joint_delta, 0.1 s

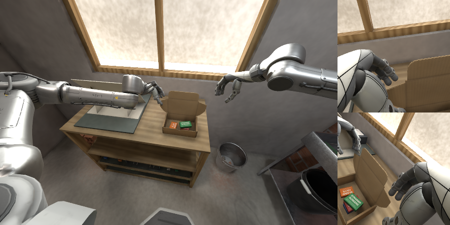R joints 79 74 -66 123 82 -51 45, 619 -159 1087, -5 19 -98, 85 52 6, 42, tips 14 21 134, 25 79 135, 7 79 135, -11 80 132. L joints 73 69 -84 121 34 -47 114, 674 154 992, 14 -47 -87, -98 -17 -7, 55, tips 13 -16 134, 25 -87 136, 6 -86 136, -11 -87 131. Torso joints 692. Base. Head 10 43. Camera 137 15 1396, 72 13 -68, 18 -98 0

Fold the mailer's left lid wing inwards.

R540399468474377414669501t500499501i500500500m500500500r500500500 L488487510392529635453500t500501500i500500500r500500500 T498 B500500500
